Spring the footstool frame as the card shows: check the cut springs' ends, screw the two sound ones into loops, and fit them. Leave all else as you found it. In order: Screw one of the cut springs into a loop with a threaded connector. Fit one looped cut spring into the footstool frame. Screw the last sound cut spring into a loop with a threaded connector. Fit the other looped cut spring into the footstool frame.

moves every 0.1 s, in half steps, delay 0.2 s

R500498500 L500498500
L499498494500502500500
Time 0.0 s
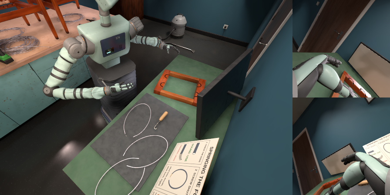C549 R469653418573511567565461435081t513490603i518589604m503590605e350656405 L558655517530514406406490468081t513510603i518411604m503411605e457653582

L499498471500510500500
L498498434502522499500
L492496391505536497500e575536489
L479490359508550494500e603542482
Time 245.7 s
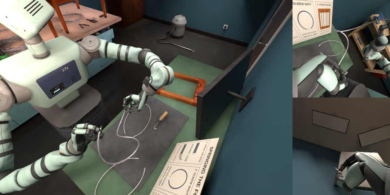C549 R468588298595469493470405503000t515532591i516543592m506538552e367644276 L475613342403522505485420558000t514468591i516458592m506462553e499606424

R509512504490502506500 L482510500507508479500
R506510510488500505500 L484506496508506477500
R503510513489498503500 L487504493508504477500
R502514517489498503500t500511495i504485487 L490500489508500477500
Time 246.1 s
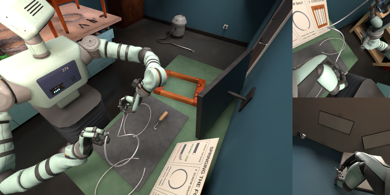C549 R472591297595471490473405511000t515532591i516543592m506538552e369643276 L471617343408535516480421557000t514468591i516458592m506462553e499603422

R499512520489500502500t500513493i504484485 L493498488508498477500
R499506514492500500500t501516491i505482482 L496498493
R499500506t501518489i505480480 L496496499501500496500
Rt501517490i505481481
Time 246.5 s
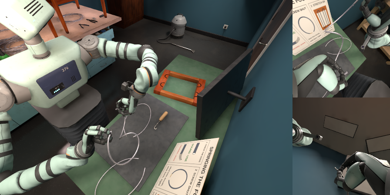C549 R473595301596473493474405519000t515532591i516543592m506538552e369642275 L469618341415549519466422553000t514468591i516458592m506462553e499597418

Rt500513493i504484484m500500499
Rt499509496i503486488 L501500504
R498492501494504501500 L513510507502494499500
R495490503488506499500 L524518510503488497500
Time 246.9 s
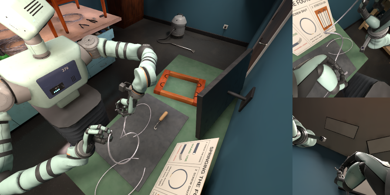C549 R473595301596472493474406520000t515532590i516543592m506538552e369641275 L469618340416551519465422552000t514468591i516458592m506462553e498596417

R493490511483504502500 L527524507504490491500
R490488522483500504500 L522526501505496487500t503486492i503513491
R487492530482496506500t500511495i504485487m500500501 L514522493504500483500t503484490i503515489
R487498536482494508500t500513493i504484484 L507518487505502481500t504482488i504516486
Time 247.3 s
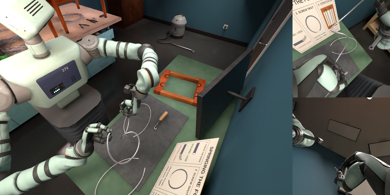C549 R473594302596473493476407529000t515532591i516543592m506538552e368639273 L474622341417553516460422548000t514468591i516458592m506462553e499597419

R487500538482492506500t501516491i505482482 L506512485504500483500t504480486i504518484
R486504540484492506500t501518489i505480480 L506504485502498484500t504482488i504516487
R490510541485496504500t502520488i506479478 L504496484499496487500t504486492i503513491m500500499
R493512537487498503500t502522485i506478475 L501490486496496491500t505490495i502509494
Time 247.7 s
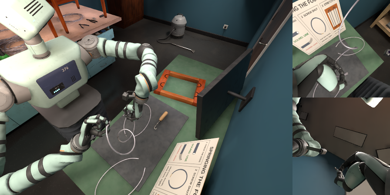C549 R470594310597477501479412541000t515532590i516543592m506538552e366634270 L477628338425564518449427545000t512467590i516459591m506462553e498594415

R496508524 L500492492497496495500t504493497i501506496m500501501
Rt502522486 Lt504496498i501504497m500501503
R500498502498500500500t502520487i506479477
Rt501518489i505480479 Lm499501504
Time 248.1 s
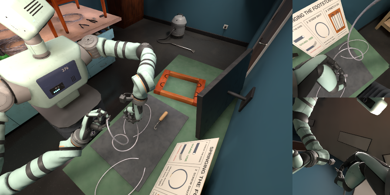C549 R469597316598479504480414547000t515532590i516543592m506538552e366634270 L478627336428568515444430545000t511467590i516459591m506462552e498593414

Rt500514493i504483483m500500499
Rt500509496i504486487
hold
hold
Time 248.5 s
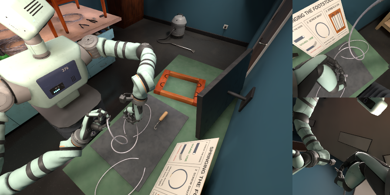C549 R469597316598479504480414548000t515532590i516543592m506538552e366634270 L478627335428568515444431545000t511467590i517459591m505463556e498593414

hold
hold
hold
hold
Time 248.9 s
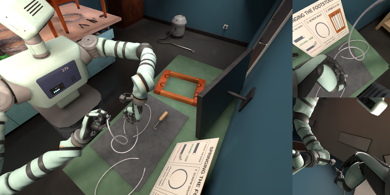C549 R469597316598479504480414548000t515532591i516543592m506538552e366634270 L478627335428568515444431545000t511467590i517459591m505464557e498593414

hold
hold
hold
hold
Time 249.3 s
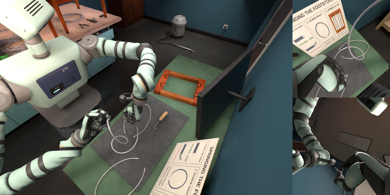C549 R469597316598479504480414548000t515532591i516542592m506538552e366634270 L478627335428568515444431545000t511467590i517459591m505464557e498593414

hold
R501500506492504500500 L498498500494498507500
R504502509484506500500 L499498498491494512500
R508502510479508501500 L499498498491492512500
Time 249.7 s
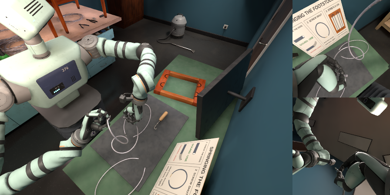C549 R469597316598479504480415549000t515532591i516542592m506538551e366634270 L478627335428567514444430545000t511467590i517459591m505464557e498593414

R506504510479508501500t500511495i504486487m500500501 L499498498489492512500
R504506509479508501500t499510495i503487488 L499498498491492512500
R504504509480508499500 L499498496493490513500
R504504509482508500500 L497500495493490513500
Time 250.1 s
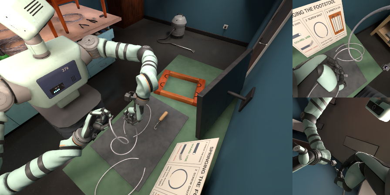C549 R471599318598480501484423562000t515532591i516542592m506538552e367632269 L478627334421561505448429548000t511467590i517459591m505464557e498598416

R504506509481508502500 L497500495493490513500
R504508509479508501500 L499500496493490511500
R504508507479508501500 L499500496493492511500
R502506507479508501500 L497500495493492511500
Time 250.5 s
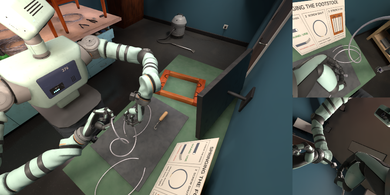C549 R472601320598480498488434574000t515532591i516543592m506538552e367630268 L478627332415553496452427548000t511467590i517459591m505464557e498603418

R502506507479508501500 L497500495495490511500
R502508507481508502500 L497500495495490511500e496528499
R502508509482508500500 L499500496495492511500
R502508509480506499500 L499500496495494511500
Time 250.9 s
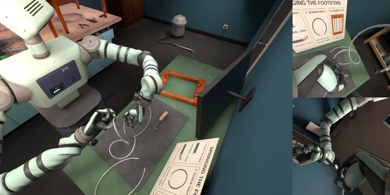C549 R473603321598480495494446584000t515532591i516543592m506538552e367629268 L477627330412545488455425548000t511467590i517459591m505464557e498607420

R502510507479506501500 L497500495495494511500
R502510507479506501500e503490497 L495498495493494511500
R500508508479506501500e503490497 L495498497494494509500
R500510508479506501500t500511495i504485487e502496499 L497498497496496509500
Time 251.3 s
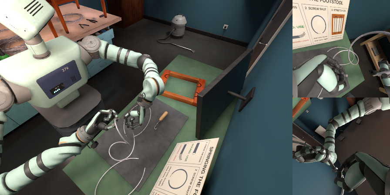C549 R474606322598479493498459591000t515532591i516543592m506538552e368629268 L477628329409537481459423548000t511467590i517459591m505464557e497613420

R500512508480504499500t499510496i503486488e504498501 L497498497495498511500
R500512510480502499500e504496499 L495496497493498511500
R499512512479502501500e505492497 L493494496494500509500
R499514512477502501500e505486495 L492492498492506508500
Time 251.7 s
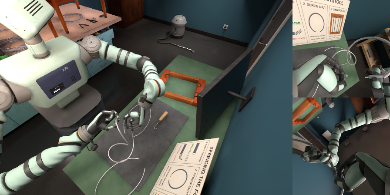C549 R475609323597478492502475597000t515532591i516543592m506538552e368628267 L477628327407529478464422551000t511467590i517459591m505464557e496616421

R499512512480500499500e506482493 L494490499492508508500
R498506510488498499500e505488495 L496494501495504505500
Rt500513494i504484486e502494499
Rt499510496i503486488 L498496501
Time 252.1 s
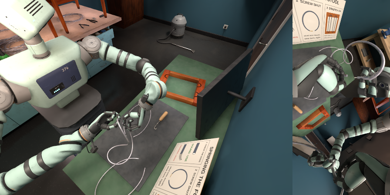C549 R475613325597476495502490599000t515532591i516543592m506538552e368626267 L475626327405522480470423556000t511467590i517459591m505464557e496619420

hold
hold
hold
R500502502500500498500
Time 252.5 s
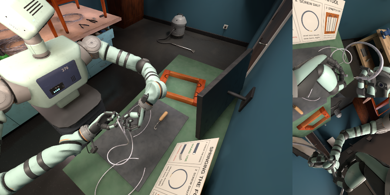C549 R475613325597477496502490600000t515532591i516543592m506538552e368626267 L475626327405522480470423556000t511467590i517459591m505464557e495619420

R500506502503500497500
R500508502503500497500t500511495i504485487
R500508502501502496500t500514493i504484485
R500508502501502496500t501516491i505482482
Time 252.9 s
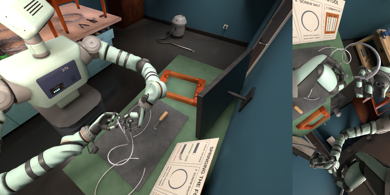C549 R475614325597475496502489599000t515532591i516543592m506538552e369626267 L475626326405522480470423556000t511467590i517459591m505464557e495619420

R500508502503500497500t500512494i504485486
Rt500511495i504485487
Rt500514493i504484485
Rt500513493
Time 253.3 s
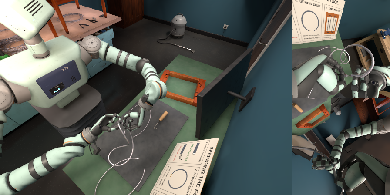C549 R475616325596473495502487599000t515532591i516543592m506538552e369627267 L475626327405522480470423556000t511467590i517459591m505464557e495619420

Rt499510496i503486488
hold
R498498501
R498500501
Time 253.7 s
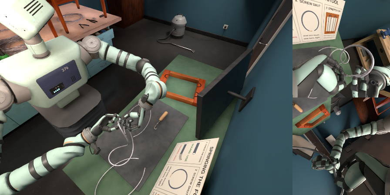C549 R475616325596473495502487599000t515532591i516543592m506538552e369627267 L475626327405522480470423556000t511467590i517459591m505464557e495619420

R500502502
R500502502
hold
hold
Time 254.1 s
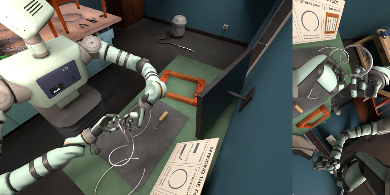C549 R475617325596473495502487599000t515532591i516543592m506538552e369627267 L475626327405522480470423556000t511467590i517459591m505464557e495619420

hold
R497498503
R499500504
R499500504t500511495i504485487 Lt504495498i500504498m500500501
Rt501514493i504483485
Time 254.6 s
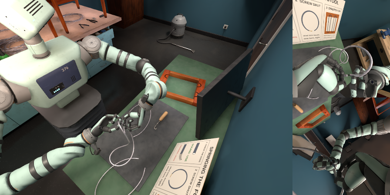C549 R475617325596473495502487599000t515532591i516543592m506538552e369627267 L475626327405522480470423556000t511467590i517459591m505464557e495619420

Rt501516491i504482482
Rt502519489i505480480 Lm500500501
Rt503521487i506479478
Rt503523485i506478475 Lm500500501
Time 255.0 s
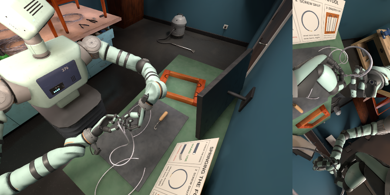C549 R475617325596473495502487599000t515532591i516543592m506538552e369627267 L475626327405522480470423556000t511467590i516459592m505464558e495619420

hold
Rt503522485
hold
hold
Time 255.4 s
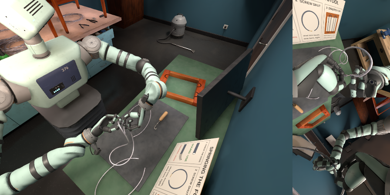C549 R475617325596473495502487599000t515532591i516543592m506538552e369627267 L475626327405522480471423556000t511467590i516459592m505464559e495619420

R499496504t502519488i505480479
R499494504t501517490i505481481
Rt501515492i504482483
R501496504t500510495i503486487
R501498504t499506498i502489491m500500499
